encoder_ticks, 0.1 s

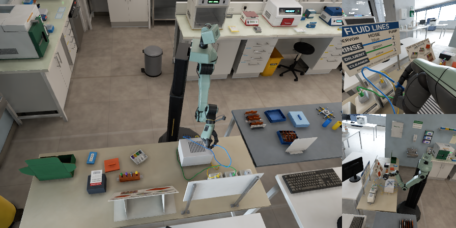R joints 79 27 127 -6 -105 59, 209 -583 295, 51 -35 -78, -61 -79 -5, 1, tips 22 41 127, 24 69 131, 8 54 76, -13 52 68. Torso joints 661. Base. Camera -34 -1465 1571, -6 66 -75, 99 16 6
2950,2351,3495,1981,856,2716,1,22,41,127,24,69,131,8,54,76,-13,52,68,661,0,0,2048

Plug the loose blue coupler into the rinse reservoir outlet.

2858,2313,3500,1877,920,2852,0,25,58,120,28,51,119,8,54,76,-13,52,68,661,0,0,2048
